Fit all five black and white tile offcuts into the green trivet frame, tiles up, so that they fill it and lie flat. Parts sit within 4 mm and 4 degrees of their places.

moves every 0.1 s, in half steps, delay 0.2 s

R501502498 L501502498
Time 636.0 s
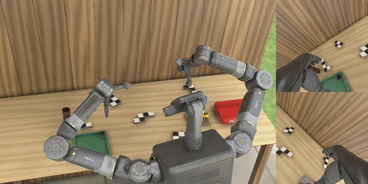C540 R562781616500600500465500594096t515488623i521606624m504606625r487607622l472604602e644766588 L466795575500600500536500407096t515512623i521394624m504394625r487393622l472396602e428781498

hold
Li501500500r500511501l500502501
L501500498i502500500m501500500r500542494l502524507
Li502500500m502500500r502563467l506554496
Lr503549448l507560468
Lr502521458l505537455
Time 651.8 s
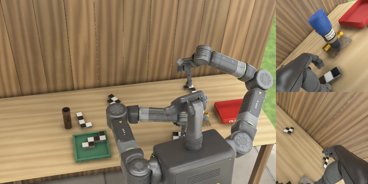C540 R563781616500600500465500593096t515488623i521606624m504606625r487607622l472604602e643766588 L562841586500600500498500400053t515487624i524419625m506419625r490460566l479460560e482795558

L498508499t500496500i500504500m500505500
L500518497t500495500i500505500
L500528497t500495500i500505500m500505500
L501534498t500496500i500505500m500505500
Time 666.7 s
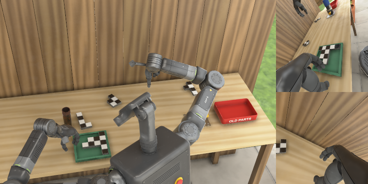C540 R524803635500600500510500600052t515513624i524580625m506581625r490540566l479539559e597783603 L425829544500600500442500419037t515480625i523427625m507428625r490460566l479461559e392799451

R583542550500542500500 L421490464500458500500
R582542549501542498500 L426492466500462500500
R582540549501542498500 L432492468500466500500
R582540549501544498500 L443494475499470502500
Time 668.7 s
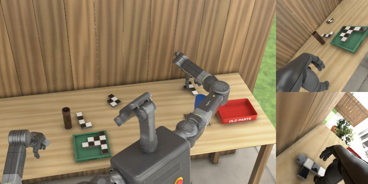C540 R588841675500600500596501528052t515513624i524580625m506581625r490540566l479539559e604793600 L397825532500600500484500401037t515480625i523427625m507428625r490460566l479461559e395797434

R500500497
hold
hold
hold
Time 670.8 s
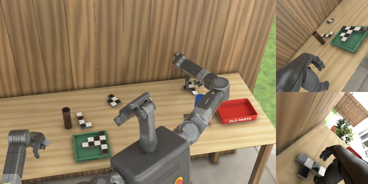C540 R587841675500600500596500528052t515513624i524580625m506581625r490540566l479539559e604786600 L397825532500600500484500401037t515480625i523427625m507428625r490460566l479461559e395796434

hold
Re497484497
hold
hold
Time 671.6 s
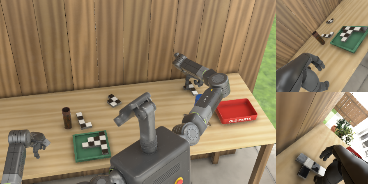C540 R588842675500600500596500528052t515513624i524580625m506581625r490540566l479539559e603781599 L397825532500600500484500401037t515480625i523427625m507428625r490460566l479461559e395796434

R502528504t500505500i500495500m500495500e496516507
R500532503t500504500i500496500m500495500e499520504
R503530500t500504500i500496500m500495500e500516503
R501520498t500504500i500496500m500495500e500510503
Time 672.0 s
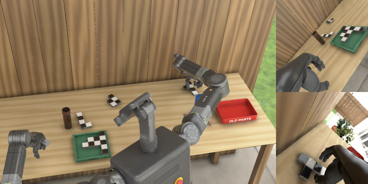C540 R588846676500600500596500528041t515518624i524575625m506574625r490540566l479539559e602783600 L397825532500600500484500401037t515480625i523427625m507428625r490460566l479461559e395796434

R501510498t500504500i500496500m500495500e502508501
Rt500504500i500496500m500495500
Rt500504500i500496500m500495500
R498500499t500504500i500496500m500495500
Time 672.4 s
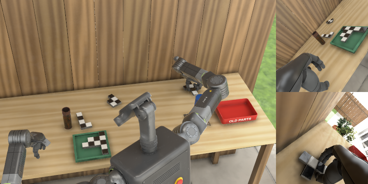C540 R588849676500600500596500528030t515523624i524570625m506568625r490540566l479539559e602785601 L397825532500600500484500401037t515480625i523427625m507428625r490460566l479461559e395796434

Rt500499500i500496500m500501500
Ri500496500
Rt500504499i500499500m500497499
Rt501512497i500498499m500493498r500501498l500500498
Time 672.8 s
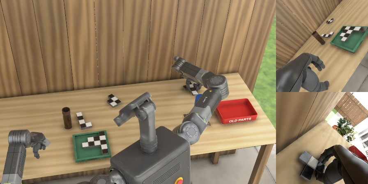C540 R588849676500600500596500528028t515523624i524566625m506567625r490540566l479539559e602785601 L397825532500600500484500401037t515480625i523427625m507428625r490460566l479461559e395796434

Rt501519496i499495498m499491497r500500497
Rt501518496i499493498m499492497r500500497l500500497
Rr500500497
Rm500491497r500500497l501500498
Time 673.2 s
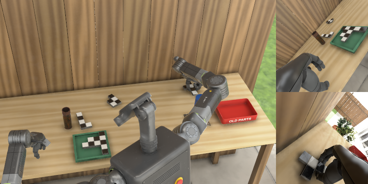C540 R588849676500600500596500528024t515526624i524566625m506565625r490540563l479540557e602785601 L397825532500600500484500401037t515480625i523427625m507428625r490460566l479461559e395796434

Rr500500497l501501498
R500494497r500500497l500501498
R500484497
R492466494499498502500r500501497l500500498
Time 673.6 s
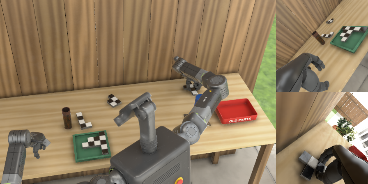C540 R588848676500600500596500528024t515526624i524566625m506565625r491540559l479541554e602785601 L397825532500600500484500401037t515480625i523427625m507428625r490460566l479461559e395796434

R479446485499492502500e516508493
R455436470500484500500l500501498e523516488
R432444450500476500500
R411460437500472500500r499501499l500501499
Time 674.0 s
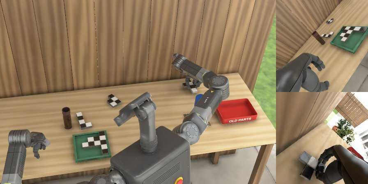C540 R584840673500600500595500533024t515526624i524566625m506565625r491541557l479541552e604786599 L397825532500600500484500401037t515480625i523427625m507428625r490460566l479461559e395796434

R402480433500470500500
R397492430500470500500
R395500429500470500500r500502499
R395500429499470502500
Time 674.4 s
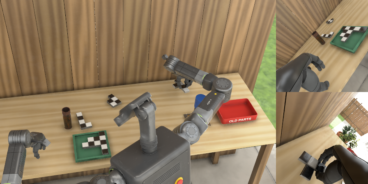C540 R564834660500600500585500552024t515526624i524566625m506565625r490542556l478542551e606787598 L397825532501600500484500401037t515480625i523427625m507428625r490460566l479461559e395796434

R395500429499470502500e471478515
R397500430499470502500e466472518
R397500430500470500500e458468522
R399502430500470500500e449466522
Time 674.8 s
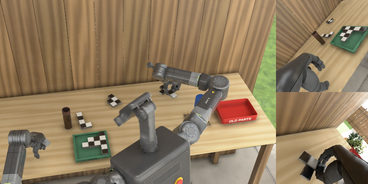C540 R547834648500600500575500566024t515526624i524566625m506565625r490543556l478542551e601784601 L397825532500600500484500401037t515480625i523427625m507428625r490460566l479461559e395796434

R398502429499468502500e441464523
R399502430499470502500e436462522
R397498430499470502500
R397500430499470502500
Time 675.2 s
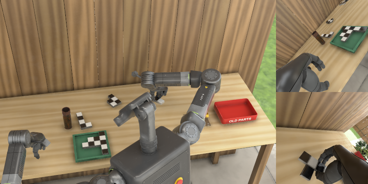C540 R527835635500600500560500580024t515526624i524566625m506565625r490543556l478542551e590777606 L397825532501600500484500401037t515480625i523427625m507428625r490460566l479461559e395796434

R398500431499470502500
R399500430499470502500e409472514
R399500430500470500500e404472510
R398500429500468500500e400470504
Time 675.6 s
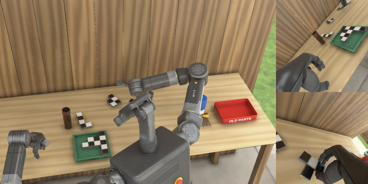C540 R508834622500600500543500590024t515526624i524566625m506565625r490543556l478542551e573772610 L397825532501600500484500401037t515480625i523427625m507428625r490460566l479461559e395796434

R398502431500468500500e402480501
R400500433499470502500e403480493
R400500433499470502500e400488488
R400498433500470503500e402486482
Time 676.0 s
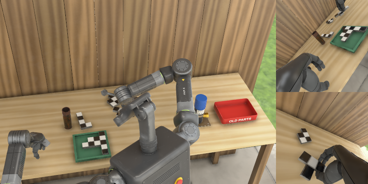C540 R485834607501600500522500598024t515526624i524566625m506565625r490543556l478542551e554768610 L397825532501600500484500401037t515480625i523427625m507428625r490460566l479461559e395796434

R399502430500470503500e403490478
R401498431500470503500
R401502431499470502500
R406504435500470500500
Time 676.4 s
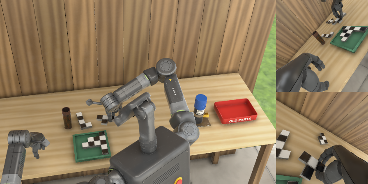C540 R468834596500600500504500600024t515526624i524566625m506565625r490543556l478542551e535766606 L397825532501600500484500401037t515480625i523427625m507428625r490460566l479461559e396796434

R412510440500472500500
R425516449500476503500
R443524459500482503500
R465528473499488502500
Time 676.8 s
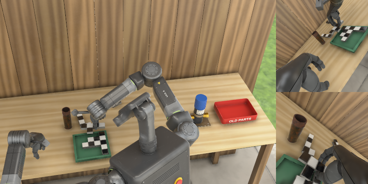C540 R449836583500600500484500599024t515526624i524566625m506565625r490543556l478542551e519768600 L397825532501600500484500401037t515480625i523427625m507428625r490460566l479461559e395796434

R482526487500492500500
R495518496
hold
hold
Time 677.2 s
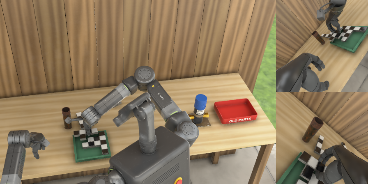C540 R445841580501600500480500598024t515526624i524566625m506565625r490543556l478542551e514771598 L397825532501600500484500401037t515480625i523427625m507428625r490460566l479461559e395796434

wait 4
R504502501
hold
hold
hold
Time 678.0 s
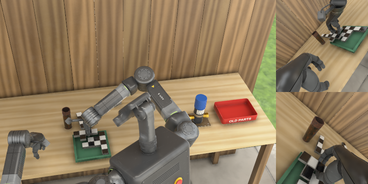C540 R445841580500600500480500598024t515526624i524566625m506565625r490543556l478542551e514772598 L397825532501600500484500401037t515480625i523427625m507428625r490460566l479461559e395796434

R503500500499500502500
R506500500499498504500
R508502499498494506500
hold
R506504502
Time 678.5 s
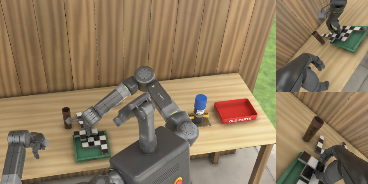C540 R446841580498600499478500598024t515526624i524566625m506565625r490543556l478542551e515772599 L397825532501600500484500401037t515480625i523427625m507428625r490460566l479461559e395796434

R503508500
R503512500
R501510498
R503508500
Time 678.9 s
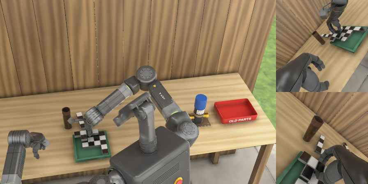C540 R446842581498600499477501597024t515526624i524566625m506565625r490543556l478542551e516773600 L397825532501600500484500401037t515480625i523427625m507428625r490460566l479461559e395796434

R505504497
R507504495499500502500
R506504500486500498500
R503506505474500496500
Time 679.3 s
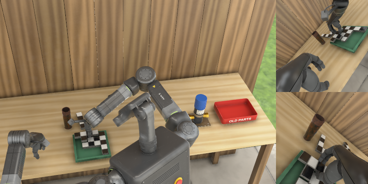C540 R447843580498600499477501597024t515526624i524566625m506565625r490543556l478542551e516773600 L397825532501600500484500401037t515480625i523427625m507428625r490460566l479461559e395796434

R502504507477500496500
hold
hold
hold
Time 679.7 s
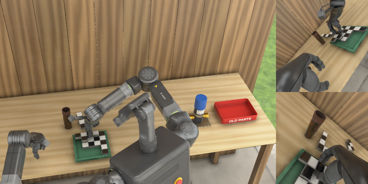C540 R447844580500599486477513596024t515526624i524566625m506565625r490543556l478542551e519776602 L397825532501600500484500401037t515480625i523427625m507428625r490460566l479461559e395796434

hold
R503502500
hold
hold
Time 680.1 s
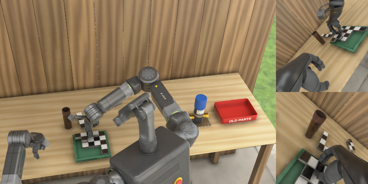C540 R447844580500599486477513596024t515526624i524566625m506565625r490543556l478542551e519776602 L397825532501600500484500401037t515480625i523427625m507428625r490460566l479461559e395796434

R503502500
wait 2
Rt500508498i499496499m500495498
Rt501500500i500499500m500499500
Rt500499500i500501500m500501500
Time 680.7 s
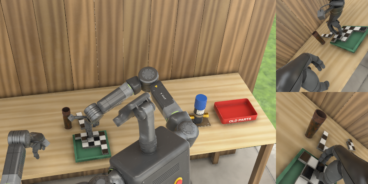C540 R447844580500599486477513596025t515526624i523566625m506565625r490543556l478542551e519776602 L397825532501600500484500401037t515480625i523427625m507428625r490460566l479461559e395796434

Rt500499500i500502500m500502500
Rt500499500i500503500m500503500
Rt500497500i500504500m500505500r500499501l500499501
Ri500504500m500505500r500499502l500500503
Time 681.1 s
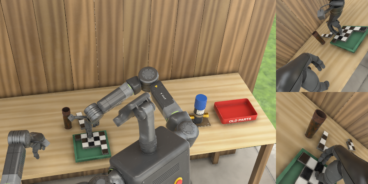C540 R447844580500599486477513596028t516524624i524568625m507567625r490543556l478542551e519776602 L397825532501600500484500401037t515480625i523427625m507428625r490460566l479461559e395796434

Rt499498500r500498506l500499504
Rr500499504
Ri500501500r500499507l501498504
Rr500499505
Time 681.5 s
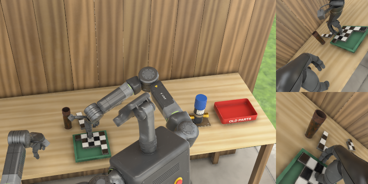C540 R447844580500599486477513596036t515521624i524572625m507572625r490541561l478540555e519776602 L397825532501600500484500401037t515480625i523427625m507428625r490460566l479461559e395796434

Rr500499503l501499503
Rr500500501l500500502
Rr500500501
hold
R503500500t500497500i500502500m500503500
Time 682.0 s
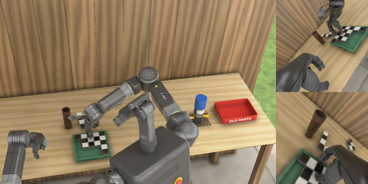C540 R447844580500599486477513596036t515521624i524573625m507572625r490540566l478539559e519776602 L397825532501600500484500401037t515480625i523427625m507428625r490460566l479461559e395796434

R504492501t500492500i500508500m500508500
R506480505500502500500t500487500i500513500m500513500
R512466520500508500500t500484500i500516500m500516500
R517458538503516500500t500484500i500515500m500515500
R527464560503528500500
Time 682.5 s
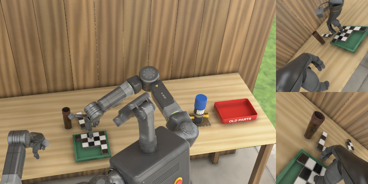C540 R447841582500599486479513597062t515509625i524586626m507586625r490540566l478539559e520774603 L397825532501600500484500401037t515480625i523427625m507428625r490460566l479461559e395796434

R534474577506536500500e532480509
R537488586504542498500
R537494589504542498500
R537498589504542498500
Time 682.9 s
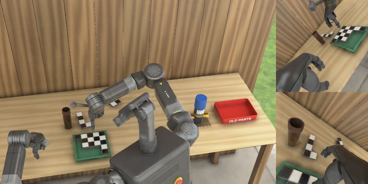C540 R453835595497599489500511599082t515498625i524595626m507595625r490540566l478539559e526771605 L397825532501600500484500401037t515480625i523427625m507428625r490460566l479461559e395797434

R540502589507542498500
R540502589507542498500e516500506
R538502591505542497500
R537500589505542497500
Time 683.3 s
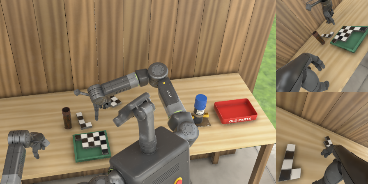C540 R459835612496600493528507596082t515498625i524595626m507595625r490540566l478539559e531773607 L397825532501600500484500401037t515480625i523427625m507428625r490460566l479461559e395797434

R538504588504542495500
R537504589505540497500
R537506589504540495500
R535510582504538495500e488510498
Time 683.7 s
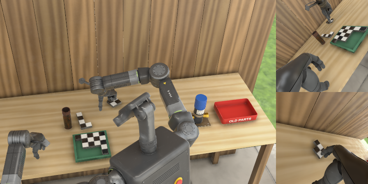C540 R466835630497600497553504585082t515498625i524595626m507595625r490540566l478539559e532774608 L397825532501600500484500401037t515480625i523427625m507428625r490460566l479461559e395796434

R531516571503536497500
R524522558504530498500
R519528542503524497500
R512526523501514498500
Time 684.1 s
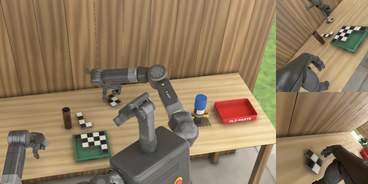C540 R472838645500600499573501568082t515498625i524595626m507595625r490540566l478539559e530778608 L397825532501600500484500401037t515480625i523427625m507428625r490460566l479461559e395796433

R507522511
R503512503502502501500
hold
hold
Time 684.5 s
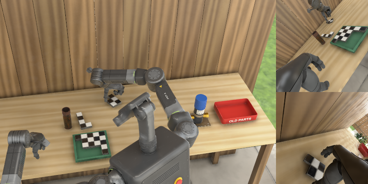C540 R473841648500600500577500564082t515498625i524595626m507595625r490540566l478539559e528781608 L397825532501600500484500401037t515480625i523427625m507428625r490460566l479461559e395796433

R503510500t500502500i500498500m500497500
R503518503t500504500i500496500m500495500
R503530503t500504500i500496500
R503534503t500504500i500496500m500495500
